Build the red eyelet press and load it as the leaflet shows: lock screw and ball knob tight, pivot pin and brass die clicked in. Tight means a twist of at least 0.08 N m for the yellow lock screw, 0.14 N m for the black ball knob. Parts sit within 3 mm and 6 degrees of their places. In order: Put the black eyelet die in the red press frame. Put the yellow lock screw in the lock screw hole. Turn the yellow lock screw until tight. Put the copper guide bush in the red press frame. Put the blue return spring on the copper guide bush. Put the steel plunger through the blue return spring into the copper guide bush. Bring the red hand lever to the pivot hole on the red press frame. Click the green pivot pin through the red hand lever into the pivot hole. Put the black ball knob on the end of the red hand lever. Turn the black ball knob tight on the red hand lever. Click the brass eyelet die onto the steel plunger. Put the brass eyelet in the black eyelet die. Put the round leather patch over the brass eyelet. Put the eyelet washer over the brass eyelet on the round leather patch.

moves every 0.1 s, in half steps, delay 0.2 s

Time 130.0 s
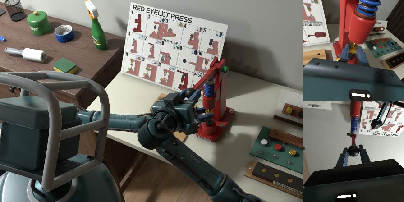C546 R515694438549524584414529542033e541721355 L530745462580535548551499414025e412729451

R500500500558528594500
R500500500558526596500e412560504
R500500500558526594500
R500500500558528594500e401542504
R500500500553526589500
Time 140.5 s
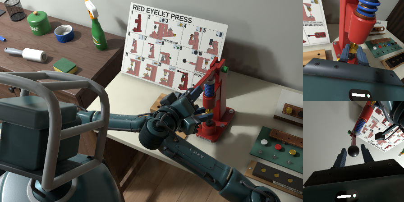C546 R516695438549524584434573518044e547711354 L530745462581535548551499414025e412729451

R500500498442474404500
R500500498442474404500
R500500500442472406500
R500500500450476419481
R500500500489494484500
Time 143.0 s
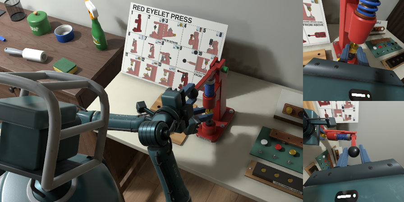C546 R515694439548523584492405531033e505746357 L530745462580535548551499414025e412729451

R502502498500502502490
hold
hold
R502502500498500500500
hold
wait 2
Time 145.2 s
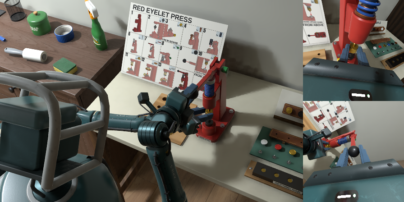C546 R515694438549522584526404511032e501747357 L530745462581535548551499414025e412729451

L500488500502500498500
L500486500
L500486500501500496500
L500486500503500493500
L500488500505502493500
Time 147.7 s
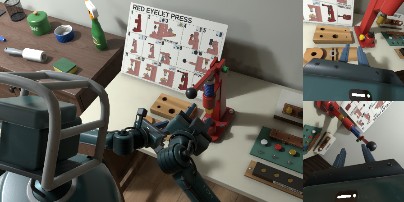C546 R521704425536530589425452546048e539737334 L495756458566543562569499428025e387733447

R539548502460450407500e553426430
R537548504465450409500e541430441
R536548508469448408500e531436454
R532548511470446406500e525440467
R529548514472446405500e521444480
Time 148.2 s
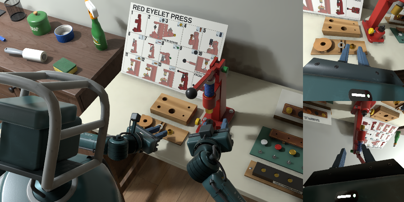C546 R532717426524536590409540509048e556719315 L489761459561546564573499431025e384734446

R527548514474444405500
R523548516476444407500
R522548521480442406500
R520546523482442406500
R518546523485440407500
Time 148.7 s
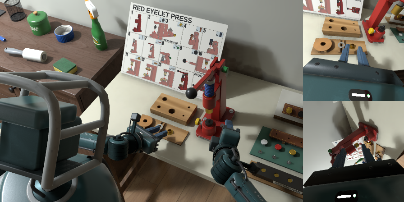C546 R540729429513541590479590462048e561704310 L489761459561546564573499431025e384734446

R516546524487440407500
R516546526489440409500
R514542524491446418500
R511534518493454432500
R506520509495472460500
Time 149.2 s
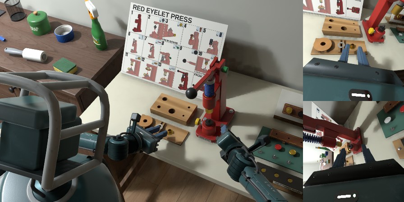C546 R545741436501546589571562467048e563693319 L489761459561547564573499431025e384734446

R503508504498490486500
hold
hold
hold
hold
hold
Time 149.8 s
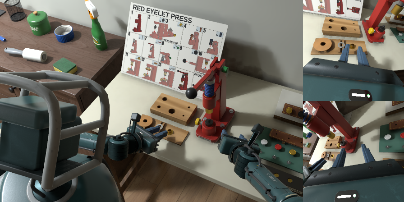C546 R547746439498550587592534483048e563687325 L489761459561547564573499431025e384734446

L512518514
L527536530
R500500500 L532538535
L527526530
L517514517
hold
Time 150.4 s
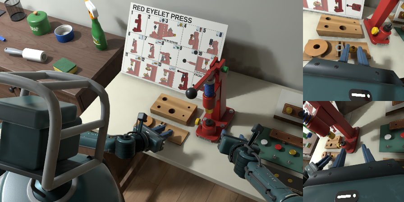C546 R547746439497550587592534483048e563687325 L494767465561547564573499432025e387735446

hold
L500498498500500500484
hold
L500500500
hold
L500496500
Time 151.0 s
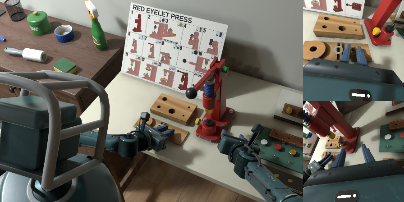C546 R547746438498550587592534483048e563687325 L496768466561547564573499432020e389735446

L500476500
L506450499500502500495
L536434494500506502500
L569430489500512502500
L585438488500516500500
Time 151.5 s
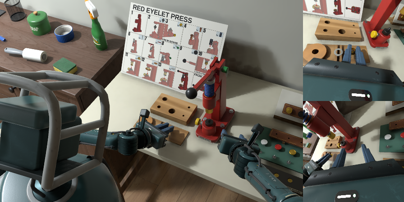C546 R547746439498550587592534483048e563687325 L496763466561546564572499431013e389734447

L582450491500514500500
L570468493500512498500
L560484492498508498500
L554496495500506500500
L554502497500506500500
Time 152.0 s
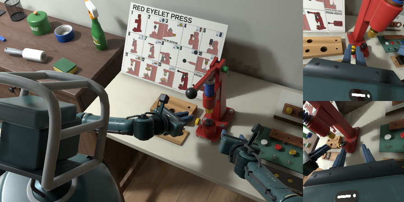C546 R547746438498550587592534483048e563687325 L515749463568547557564500423013e406730451

L555506499500506500500
L550508498500504500500
L532504499
L510502500500502500500
hold
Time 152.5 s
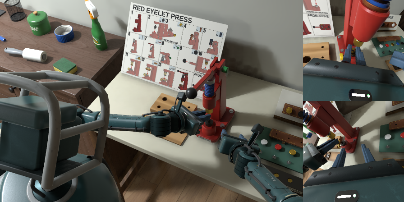C546 R547746439498550587592534483048e563687325 L528749463570547553561499420013e418729449

L498500500
hold
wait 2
L500502500
L500504500
L500508498
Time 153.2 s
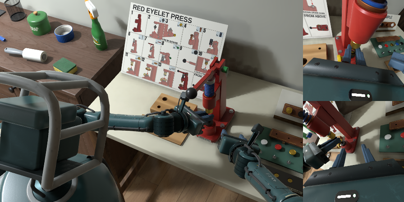C546 R547746439498550587592534483048e563687325 L531749463571547553560499420013e419729449

L500510498
L500512500
L500512502
L500510500
L500510500
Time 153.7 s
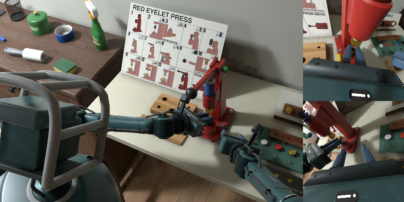C546 R547746438498550587592534483048e563687325 L531752463571547553560499420013e419730448

L500508500
hold
hold
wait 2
L500500500500500500515
L500500500500500500511
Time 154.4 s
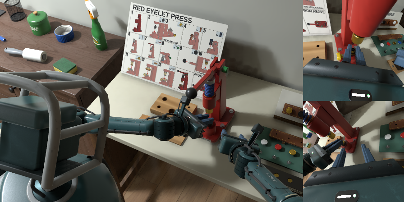C546 R547746438498550587592534483048e563687325 L531754463571547553560499420013e418731448

hold
hold
L491496495
L465486485500498500500
L436480480498496500540
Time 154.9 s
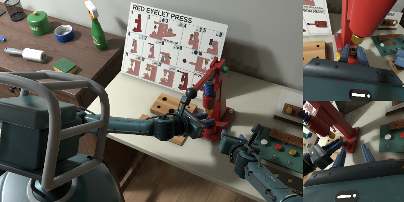C546 R547746438498550587592534483048e563687325 L531753463571547553560499420024e418731448

L410492495496490503540
L393508514497484505538
L387518527495482505500
L386520531495482505500
L386522531495482505500
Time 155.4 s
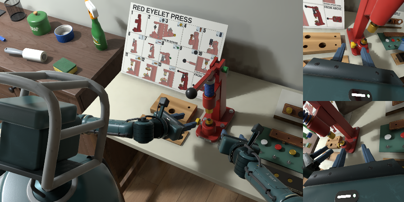C546 R547746439497550587592534483048e563687325 L510752462565550557566499425052e404731450

L386522531495480505500
L388520531495480505500
L395520529497482505500
L413518523497486505500
L434512517497490505500
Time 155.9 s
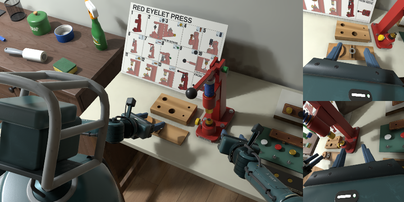C546 R547746438497550587592534483048e563687325 L483757469554555564577498436067e380726450

L465506510498494502500
hold
hold
hold
hold
hold
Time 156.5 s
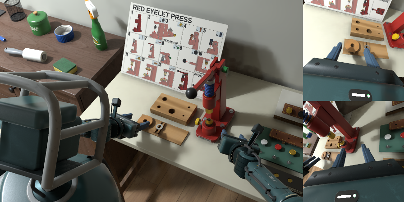C546 R547746438498550587592534483048e563687325 L469760472548557567582499442067e369721449

hold
L511520518
L522540535
L525544538
L521532531
L511516518
L503506508500500500484
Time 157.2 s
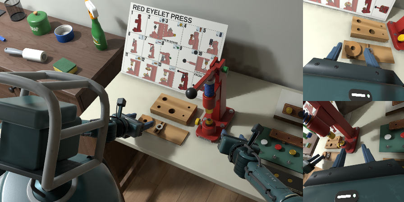C546 R547746439498550587592534483048e563687325 L472766478548557567582499442067e372724449

hold
hold
hold
L500496500
L500474500500500500496
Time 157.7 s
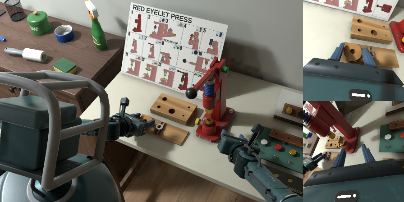C546 R547746439498550587592534483048e563687325 L474768481548557567582499442055e374725449

L508450497
L540442485504506497500
L578446471505512495500
L603450463509514492500
L613450459511516492500
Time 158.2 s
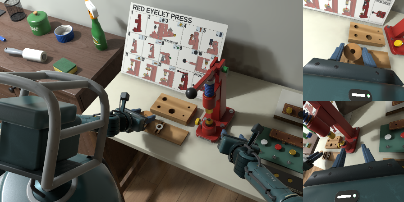C546 R547746438498550587592534483048e563687325 L477760479549556566581499441055e376723451

L617458460511516490500
L620468464512514488500
L620482466512514488500
L614490469512514488500
L597498474510512488500
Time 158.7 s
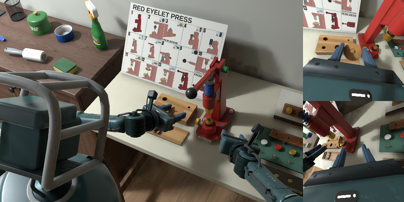C546 R547746438498550587592534483048e563687325 L507749470562546564572499431055e400730451

L576502479509508490500
L549516488
L527524493502502498500
L510518498502502498500
L502508498
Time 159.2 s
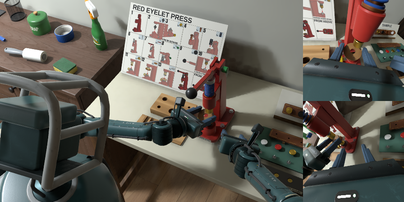C546 R547746438498550587592534483048e563687325 L530748464570535562566500425055e418733446

hold
hold
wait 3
L500502500
L500504500
L500506500498500500500
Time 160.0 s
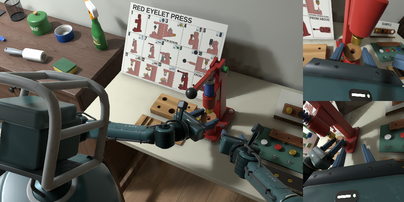C546 R547746438498550587592534483048e563687325 L531751463571534561565500424055e419734445

L500508500
L502506502
L502504502
L502502502497500505500
L502504500492500511500
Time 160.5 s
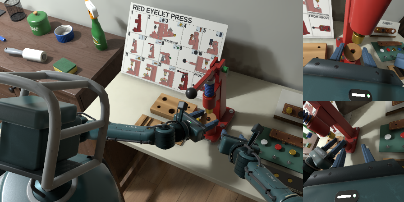C546 R547746438498550587592534483048e563687325 L531752463571535561565499424055e419734445

L502504502486500516500
L502508502483500519500
L500508500483500519500
L500510500485500519500
L500508500488500512500
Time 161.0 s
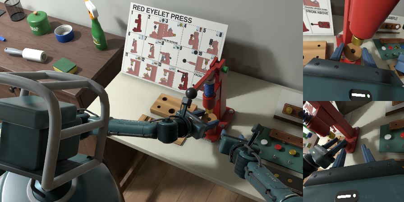C546 R547746438498550587592534483048e563687325 L532753464568545558566499424055e422731447

L500504500495500505500
hold
hold
hold
hold
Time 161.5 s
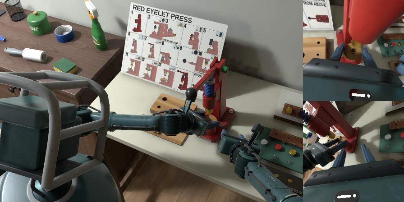C546 R547746438498550587592534483048e563687325 L532755464562557553566499424055e424729447

L500500500500500500515
L500500500500500500512
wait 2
L487492492
L462476476500498500500
L431476475502494500471
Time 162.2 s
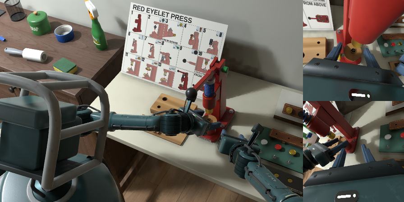C546 R547746438498550587592534483048e563687325 L532755464562557553566499424067e424729447

L405494487506488497500
L387514502505482495500
L382524511507478493500
L383528513507478493500
L385528515507480495500
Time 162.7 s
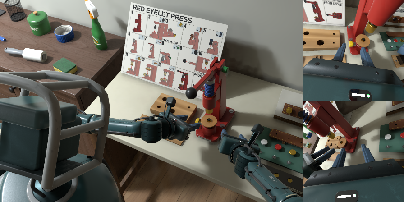C546 R547746439497550587592534483048e563687325 L513753460559555559571500430040e409731450

L395526513507480495500
L413522512505482495500
L440514508504488497500
L472506505
hold
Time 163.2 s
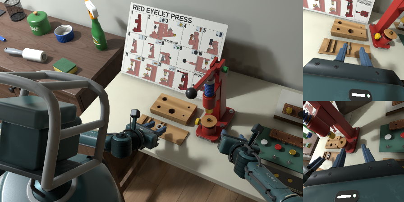C546 R547746438497550587592534483048e563687325 L487759463551548571582499442038e386733447

hold
L500500500
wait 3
L511520518
L522536535
L525538540
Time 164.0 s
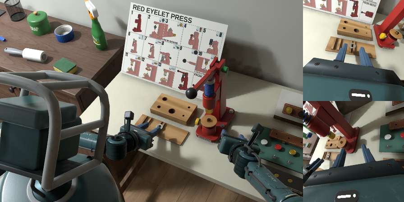C546 R547746438498550587592534483048e563687325 L481760463548547574584499445038e383732447

L522526533
L513512520
L505504507500500500483
hold
hold
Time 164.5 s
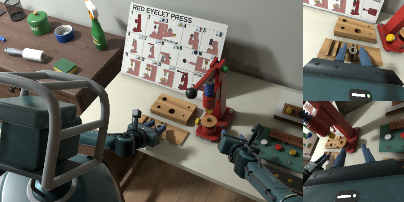C546 R547746438498550587592534483048e563687325 L486767472548547574584499445038e387733447

hold
L500496500
L500474500
L506450499502502500500
L539442490504510497500
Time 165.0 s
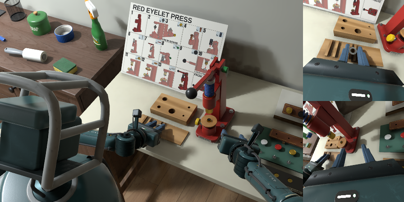C546 R547746439498550587592534483048e563687325 L486768472548547574584499445025e387733447

L578442479507520493500
L603442473511526490500
L611444474513528490500
L615458475514526488500
L614476477515522483500
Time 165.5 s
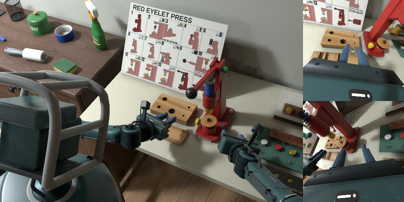C546 R547746438498550587592534483048e563687325 L500753468559542569577499436025e395732450

L598492480514516484500
L575500486512512488500
L547514490507508493500
L528524495503504495500
L512520498
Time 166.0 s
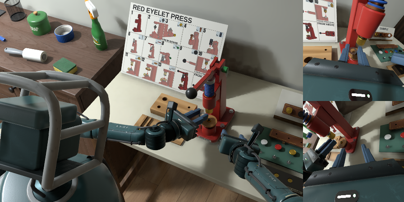C546 R547746438498550587592534483048e563687325 L527747463574525562564500423025e413733447

hold
hold
hold
hold
hold
hold
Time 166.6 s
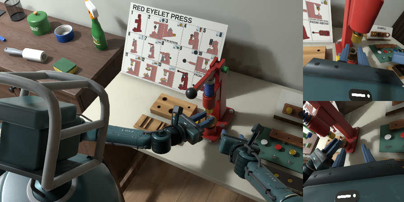C546 R547746438498550587592534483048e563687325 L530750463576523561563499422025e416735445

L500502500
L500504500
L500508500
L500508500
L500506500
L502504502
L503504504493500509500
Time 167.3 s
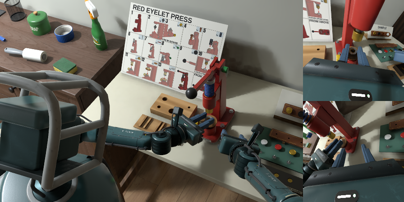C546 R547746438498550587592534483048e563687325 L530752463576523561563499422025e415735445

L503504504480500524500
L502504502476500528500
hold
hold
hold
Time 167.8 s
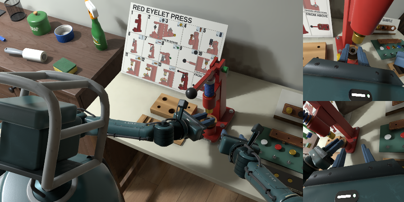C546 R547746438498550587592534483048e563687325 L531753463571540557563499422025e418731447

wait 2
L500500500500502500515
L500500500500502500513
L500500500500500500500
hold
L486492488
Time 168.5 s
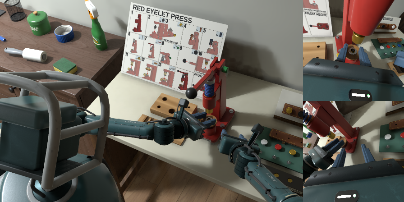C546 R547746438498550587592534483048e563687325 L531753463572541557562499422038e418731448

L461478470
L436468454
L418466447
L417470451
L426478459
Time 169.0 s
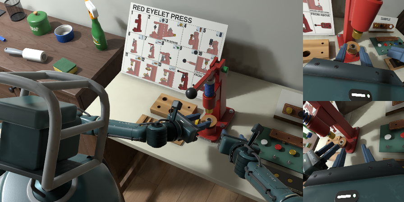C546 R547746439497550587592534483048e563687325 L524749457572541557562499422038e413731449

L451486474
L478494489
L496498499
hold
hold
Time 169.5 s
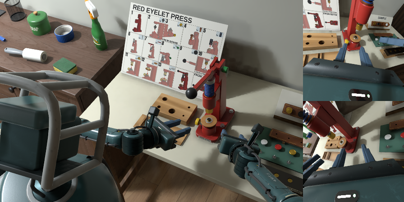C546 R547746438497550587592534483048e563687325 L508744448572541557562499422038e402731450

hold
hold
hold
hold
hold
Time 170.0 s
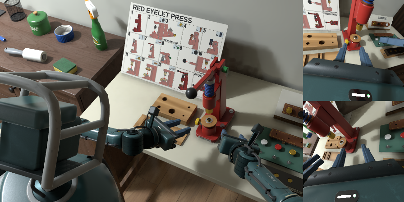C546 R547746438498550587592534483048e563687325 L508744448572541557562499422038e402731450

hold
hold
hold
hold
hold
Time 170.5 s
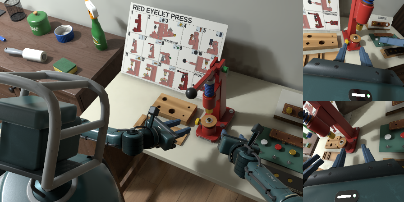C546 R547746438498550587592534483048e563687325 L508744448572541557562499422038e402731450

done
